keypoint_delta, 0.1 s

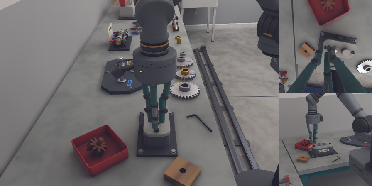R 22 415 514, 0 100 0, -78 0 63, 19. Camera 520, -3 54 84, 100 5 0

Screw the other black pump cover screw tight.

R500469500500500500500500500
